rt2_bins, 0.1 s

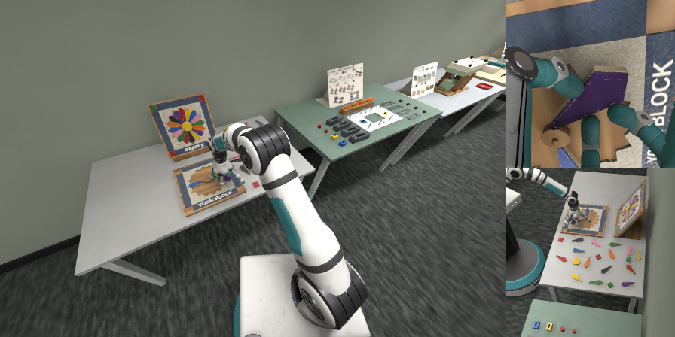R 603 309 55, 0 -1 -100, -77 63 0, 30, tips 0 -24 133, 104 -34 136, 14 19 133, -13 17 132, -104 -33 136. Base. Camera 21 184 797, 66 -4 -75, -5 -100 0

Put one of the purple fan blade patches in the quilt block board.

0 126 132 124 128 128 137 213 128 128 128 128 128 128 128 128 128 128 128 128 128 128 128 128 128 128
